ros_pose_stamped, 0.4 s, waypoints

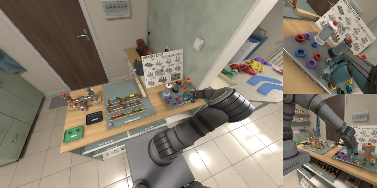R 333 -369 906, 1 -1 -100, 100 0 1, 13, tips 14 27 104, 20 52 105, 5 51 105. Base. Head -19 51. Camera 10 133 1546, 60 -20 -78, -32 -95 0
pose: {position: {x: 0.3333, y: -0.3688, z: 0.9061}, orientation: {x: 0.706, y: 0.708, z: -0.002, w: 0.008}}
gripper: {position: 0.0125}
thumb: {thumb_x: 0.0137, thumb_y: 0.0266, thumb_z: 0.1038}
index: {index_x: 0.0196, index_y: 0.0523, index_z: 0.1046}
middle: {middle_x: 0.0047, middle_y: 0.0512, middle_z: 0.1049}
base: {forward: 0.0000, left: 0.0000, turn_left: 0.000}
head: {pan: -0.330, tilt: 0.890}

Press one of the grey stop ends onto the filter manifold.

pose: {position: {x: 0.3321, y: -0.3663, z: 0.8884}, orientation: {x: 0.705, y: 0.709, z: 0.000, w: 0.000}}
gripper: {position: 0.0005}
thumb: {thumb_x: 0.0178, thumb_y: 0.0628, thumb_z: 0.0831}
index: {index_x: 0.0160, index_y: 0.0277, index_z: 0.0926}
middle: {middle_x: 0.0043, middle_y: 0.0358, middle_z: 0.0968}
base: {forward: 0.0000, left: -0.0002, turn_left: 0.000}
